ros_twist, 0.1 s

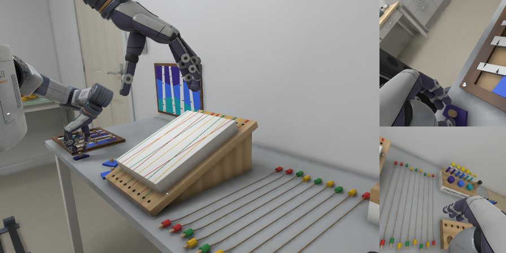R 489 -388 331, 0 0 -100, 100 0 0, 96, tips 15 -12 123, 21 106 124, 4 106 125, -13 107 122, -28 104 102. L 249 238 43, 0 0 -100, 100 -8 0, 19, tips 15 -30 124, 24 -64 126, 6 -64 125, -10 -40 67, -22 -39 60. Base. Camera 423 -898 397, 21 94 -27, 97 -24 -5

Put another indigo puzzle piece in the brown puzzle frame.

right_twist: {linear: {x: 0.000, y: 0.000, z: 0.000}, angular: {x: 0.00, y: 0.00, z: 0.00}}
right_gripper: {position: 0.096}
right_thumb: {thumb_x: 0.000, thumb_y: 0.000, thumb_z: 0.000}
right_index: {index_x: 0.000, index_y: 0.000, index_z: 0.000}
right_middle: {middle_x: 0.000, middle_y: 0.000, middle_z: 0.000}
right_ring: {ring_x: 0.000, ring_y: 0.000, ring_z: 0.000}
right_little: {little_x: 0.000, little_y: 0.000, little_z: 0.000}
left_twist: {linear: {x: -0.001, y: -0.003, z: -0.055}, angular: {x: 0.00, y: 0.00, z: 0.00}}
left_gripper: {position: 0.016}
left_thumb: {thumb_x: 0.001, thumb_y: 0.018, thumb_z: -0.010}
left_index: {index_x: 0.000, index_y: 0.000, index_z: 0.000}
left_middle: {middle_x: 0.000, middle_y: 0.000, middle_z: 0.000}
left_ring: {ring_x: 0.000, ring_y: 0.000, ring_z: 0.000}
left_little: {little_x: 0.000, little_y: 0.000, little_z: 0.000}
cmd_vel: {linear: {x: 0.000, y: 0.000}, angular: {z: 0.00}}
